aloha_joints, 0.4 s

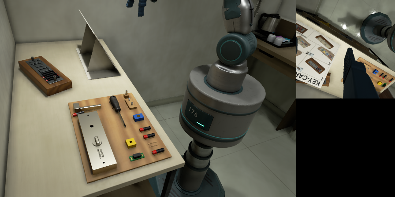R joints 80 19 97 0 64 -80, 122 -518 352, 0 0 -100, 0 100 0, 90. Torso joints 251. Base. Camera 845 376 658, -56 -58 -59, -77 63 11
[1.397, 0.331, 1.687, -0.001, 1.123, -1.396, 1.00, 0.251, 0.000, 0.000, 0.000]

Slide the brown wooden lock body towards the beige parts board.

[1.394, 0.322, 1.696, -0.001, 1.121, -1.394, 1.00, 0.251, -0.030, -0.088, 0.000]
